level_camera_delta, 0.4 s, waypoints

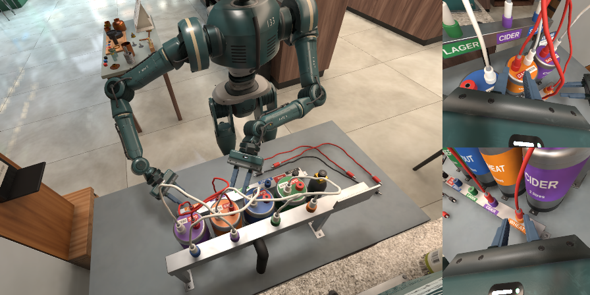R -229 776 397, 69 63 -36, -48 2 -88, 30. L -12 649 359, -34 51 -79, -92 0 39, 30. Base. Camera 868, -8 76 64, 99 10 0

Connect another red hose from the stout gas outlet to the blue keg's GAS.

R532470546512464534500 L579521586539482487500 B500500500
